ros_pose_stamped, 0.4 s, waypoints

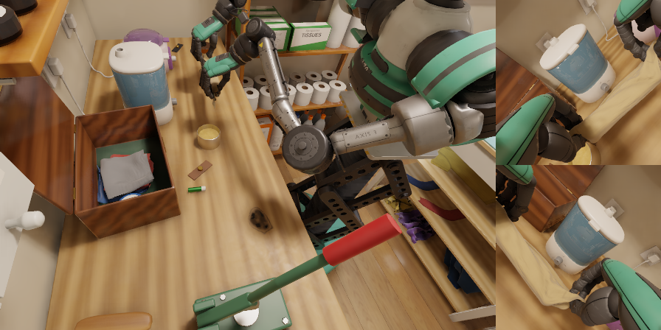R 512 -310 149, 6 0 -100, 91 41 5, 0, tips 15 41 123, 23 55 125, 6 56 124, -10 43 57, -22 41 51. L 472 -126 150, 7 2 -100, -100 7 -6, 0, tips 16 -43 121, 21 -57 125, 4 -56 124, -13 -53 122, -27 -55 109. Base. Camera 456 536 614, -11 -62 -78, -99 6 10
right_pose: {position: {x: 0.5123, y: -0.3100, z: 0.1492}, orientation: {x: 0.541, y: 0.841, z: 0.015, w: 0.027}}
right_gripper: {position: 0.0000}
right_thumb: {thumb_x: 0.0149, thumb_y: 0.0407, thumb_z: 0.1235}
right_index: {index_x: 0.0233, index_y: 0.0552, index_z: 0.1253}
right_middle: {middle_x: 0.0057, middle_y: 0.0556, middle_z: 0.1244}
right_ring: {ring_x: -0.0098, ring_y: 0.0425, ring_z: 0.0568}
right_little: {little_x: -0.0216, little_y: 0.0414, little_z: 0.0513}
left_pose: {position: {x: 0.4721, y: -0.1264, z: 0.1504}, orientation: {x: -0.682, y: 0.731, z: -0.017, w: 0.029}}
left_gripper: {position: 0.0000}
left_thumb: {thumb_x: 0.0163, thumb_y: -0.0434, thumb_z: 0.1215}
left_index: {index_x: 0.0213, index_y: -0.0571, index_z: 0.1246}
left_middle: {middle_x: 0.0040, middle_y: -0.0561, middle_z: 0.1240}
left_ring: {ring_x: -0.0125, ring_y: -0.0533, ring_z: 0.1218}
left_little: {little_x: -0.0271, little_y: -0.0551, little_z: 0.1093}
base: {forward: 0.0000, left: 0.0000, turn_left: 0.000}

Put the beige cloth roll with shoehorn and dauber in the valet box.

right_pose: {position: {x: 0.4921, y: -0.2414, z: 0.1698}, orientation: {x: 0.541, y: 0.840, z: 0.018, w: 0.044}}
right_thumb: {thumb_x: 0.0159, thumb_y: 0.0487, thumb_z: 0.1210}
right_index: {index_x: 0.0232, index_y: 0.0520, index_z: 0.1243}
right_middle: {middle_x: 0.0057, middle_y: 0.0521, middle_z: 0.1229}
right_ring: {ring_x: -0.0103, ring_y: 0.0421, ring_z: 0.0564}
right_little: {little_x: -0.0212, little_y: 0.0411, little_z: 0.0518}
left_pose: {position: {x: 0.4611, y: -0.0581, z: 0.1715}, orientation: {x: -0.642, y: 0.765, z: -0.016, w: 0.046}}
left_gripper: {position: 0.0001}
left_thumb: {thumb_x: 0.0170, thumb_y: -0.0512, thumb_z: 0.1184}
left_index: {index_x: 0.0207, index_y: -0.0493, index_z: 0.1217}
left_middle: {middle_x: 0.0041, middle_y: -0.0542, middle_z: 0.1233}
left_little: {little_x: -0.0270, little_y: -0.0551, little_z: 0.1093}
base: {forward: 0.0000, left: -0.0001, turn_left: -0.001}
